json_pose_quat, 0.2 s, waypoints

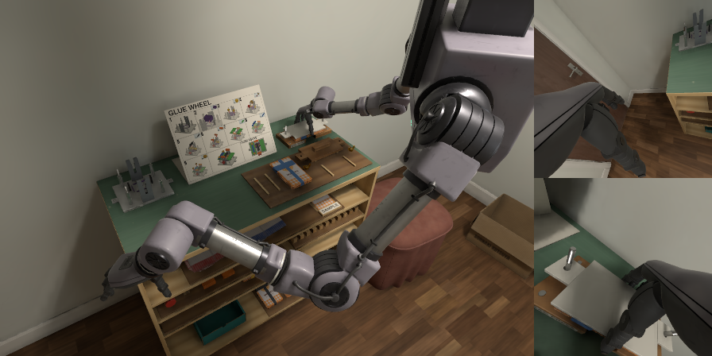R 414 -640 44, -2 1 -100, 73 -68 -2, 96, tips 15 -11 123, 26 103 125, 5 101 125, -16 101 122, -38 95 107. L 592 424 257, 0 0 -100, -100 0 0, 96, tips 15 12 123, 26 -105 124, 5 -106 125, -16 -106 122, -40 -102 103. Base. Camera 216 777 954, 19 -73 -65, -96 -26 1
{"right": {"position": [0.414, -0.640, 0.044], "rotation": [0.006, -0.917, -0.399, 0.006], "gripper": 0.096, "thumb": [0.015, -0.011, 0.123], "index": [0.026, 0.103, 0.125], "middle": [0.005, 0.101, 0.125], "ring": [-0.016, 0.101, 0.122], "little": [-0.038, 0.095, 0.107]}, "left": {"position": [0.592, 0.424, 0.257], "rotation": [0.000, -0.707, 0.707, 0.000], "gripper": 0.096, "thumb": [0.015, 0.012, 0.123], "index": [0.026, -0.105, 0.124], "middle": [0.005, -0.106, 0.125], "ring": [-0.016, -0.106, 0.122], "little": [-0.040, -0.102, 0.103]}, "base": [0.000, 0.000, 0.000]}

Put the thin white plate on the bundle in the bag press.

{"right": {"position": [0.414, -0.640, 0.061], "rotation": [0.010, -0.917, -0.399, 0.004], "thumb": [0.015, -0.013, 0.123], "index": [0.026, 0.103, 0.126], "middle": [0.005, 0.104, 0.125], "ring": [-0.016, 0.104, 0.122], "little": [-0.039, 0.098, 0.105]}, "left": {"position": [0.593, 0.425, 0.257]}}
